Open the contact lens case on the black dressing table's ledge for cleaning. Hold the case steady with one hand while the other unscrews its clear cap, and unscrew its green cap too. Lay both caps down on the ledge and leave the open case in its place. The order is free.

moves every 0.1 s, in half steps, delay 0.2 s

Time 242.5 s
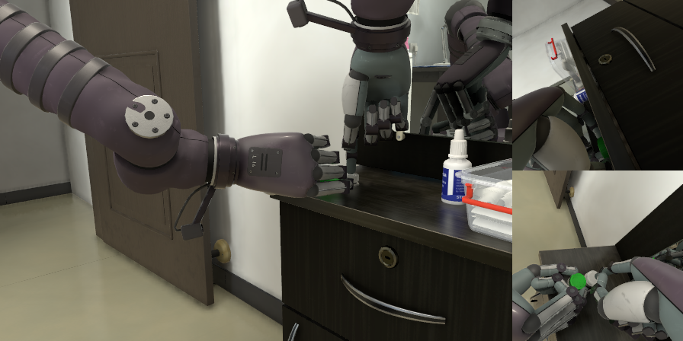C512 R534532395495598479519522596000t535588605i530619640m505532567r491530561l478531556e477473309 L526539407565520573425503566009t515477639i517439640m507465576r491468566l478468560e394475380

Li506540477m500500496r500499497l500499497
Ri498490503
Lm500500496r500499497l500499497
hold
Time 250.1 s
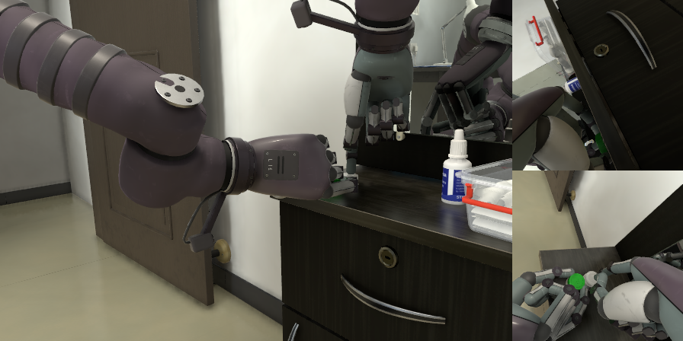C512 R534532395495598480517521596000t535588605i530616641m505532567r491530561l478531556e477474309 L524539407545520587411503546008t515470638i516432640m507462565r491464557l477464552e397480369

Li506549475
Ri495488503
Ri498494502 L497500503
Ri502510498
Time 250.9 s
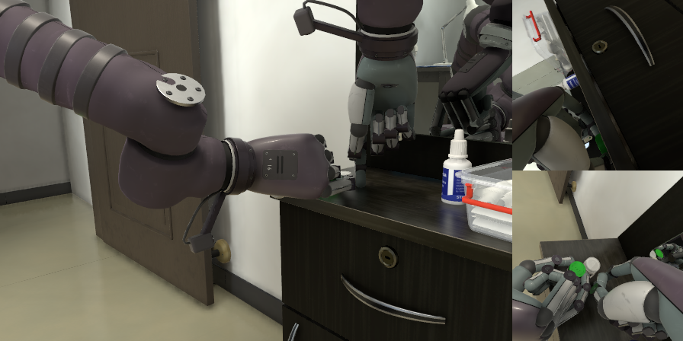C512 R535534392494597475519526595000t535588605i524605644m505532567r491530561l478531556e477474309 L523539408543520588410503544008t516471638i515433640m507462565r491464557l477464552e397480370

R497502500i505508498e505510507 L499498499t502478492i505537485
R497494500i505510497 L501498499t501482494i504533488
R497484500i505511496 L503498497t500482495i504528491
R494472500i504510496 L504498496t500479494i504522492
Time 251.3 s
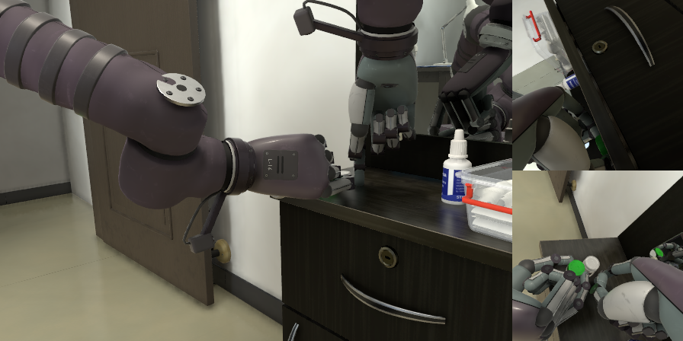C512 R535534392495597475519526595000t535588605i528612642m505532567r491530561l478531556e477474310 L523539408543520588410503543010t516475639i513438640m507462565r491464557l477464552e397480369

R496462502i500503499 L504498496t501479494i504520493
R497460500500498500500i498497501 Lt501480495i504518493
R504464498506486500500i498495502 L501498499501506499500t501482496i503518494
R510468501511474499500 L497498500500512500500i502518494
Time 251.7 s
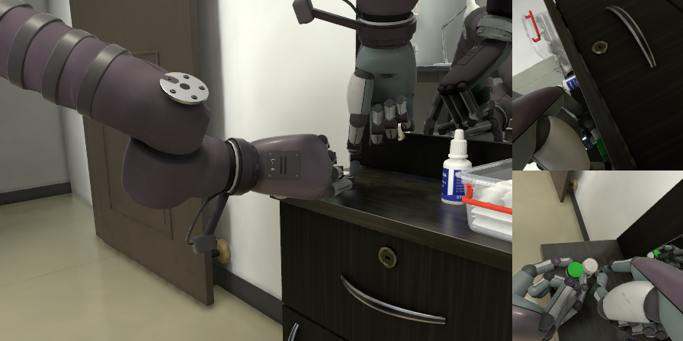C512 R535530392494596473519528594000t535588605i531621639m505532567r491530561l478531556e477473311 L524539408543521588410503543012t515477639i515439640m507462565r491464557l477464552e398481369

R513474504514466499500 L494498503500518500500t501483496i501517494
R512478508516462501500 L493498505500524500500
R508482515517460502500 L492498506500526500500
R502486521517458502500 L492498506500528500500i503516494
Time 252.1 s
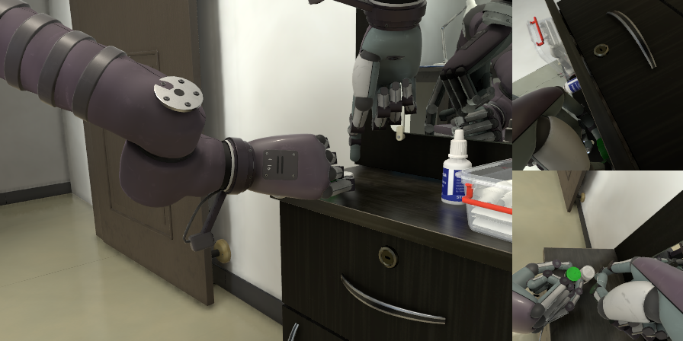C512 R537526393498597478506522597000t535588605i530618640m505532567r491530561l478531556e477474311 L524539408549520585413503549012t515478640i514439641m507462565r491464557l477464552e397479370

R499490528516458503500 L492498506500528500500
R493494534517460505500 L492498506500530500500t501484496
R489496542516460506500 L493498507500528500500
R485502546516460506500 L495498506500526500500
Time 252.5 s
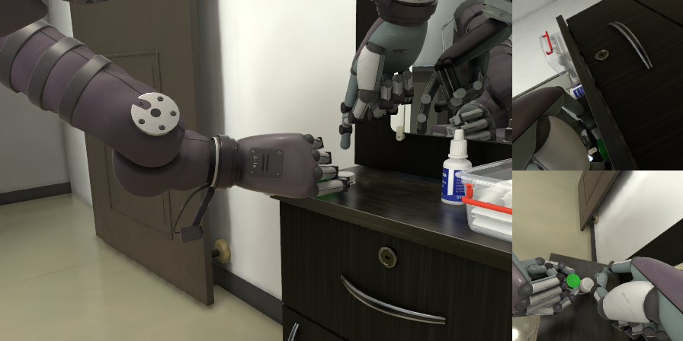C512 R538524397500599487483513598000t535588605i530618640m505532567r491530561l478531556e479479316 L524539408561520577421502562012t514478640i516439641m507462565r491464557l477464552e395475375

R480504552515460508500 L494498503500522500500
R477508555515464508500 L496498502500518500500
R476508551512468508500 L496498502500512500500
R478508542509476505500
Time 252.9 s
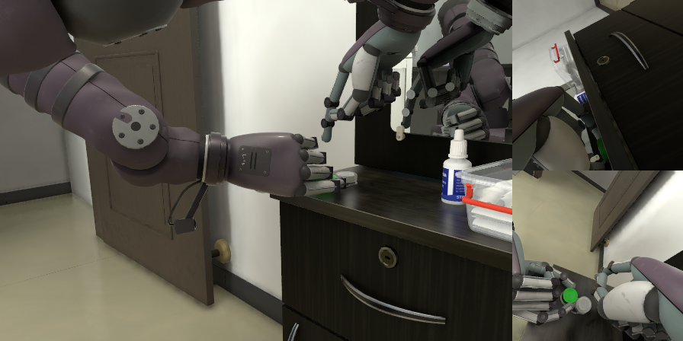C512 R536524405498600496461504592000t535588605i530618640m505532567r491530561l478531556e479484327 L524539409571521567431502572012t514478639i516439641m507462565r491464557l477464552e392473384

R483506528504484504500
hold
hold
R496498499
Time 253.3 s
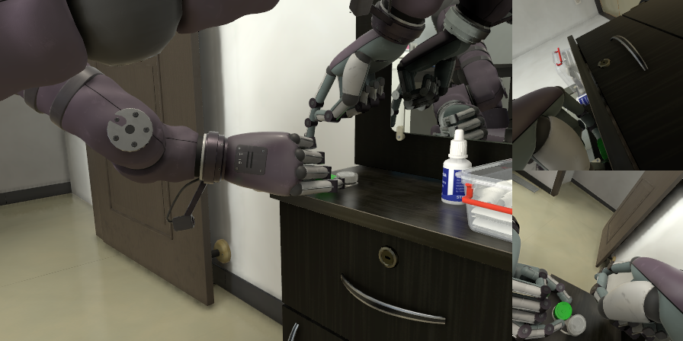C512 R533526412495600500450498586000t535588605i530618640m505532567r491530561l478531556e475487341 L524539409574521564434502575012t514478639i516439641m507462565r491464557l477464552e391472388

hold
hold
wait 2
R494498497
hold
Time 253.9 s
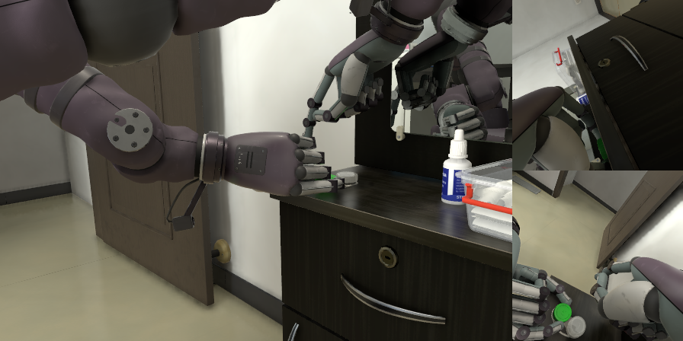C512 R533526412495600500449497586000t535588605i530618640m505532567r491530561l478531556e474487345 L524539409574521565434502575012t514478639i516439641m507462565r491464557l477464552e391472388

Lt502484496
hold
hold
hold
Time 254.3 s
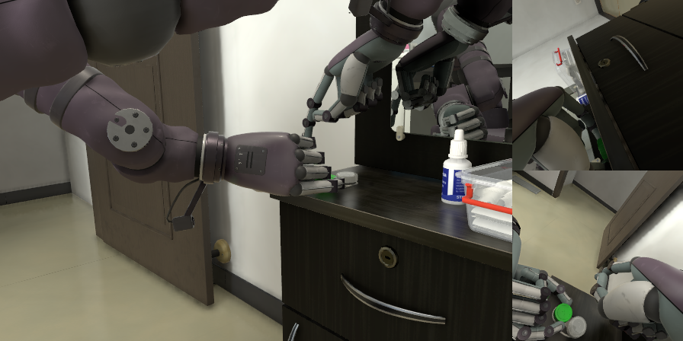C512 R533526412495600500449498586000t535588605i530618640m505532567r491530561l478531556e475487343 L524539409574521565434502575012t515478639i516439641m507462565r491464557l477464552e391472388

Rt500498503i499499500m500499501
Rt499481519i498497501m500496512
Rt493441537i496495501m500513548r500500502l500500501
Rt486408532i495494500m500546567r500501505l500500503
Rt483411513i496495500m501572557r500501506l500500505
